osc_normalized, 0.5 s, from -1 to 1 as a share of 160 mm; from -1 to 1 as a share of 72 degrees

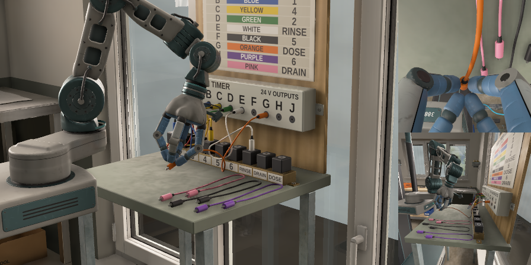R 349 -132 89, -40 5 -92, -71 -64 27, 12, tips 0 -20 156, 18 0 156, 0 12 153, -11 0 153. Base. Camera -643 -1367 523, 64 73 -23, 75 -66 -2

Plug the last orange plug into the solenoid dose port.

[0.520, -0.313, 0.201, -0.033, -0.345, 0.004, 1.00, 0.000, 0.034, -0.017, -0.056, 0.000, -0.029, 0.000, -0.049, -0.028, 0.051, 0.000, -0.028, 0.000, 0.000, 0.000]
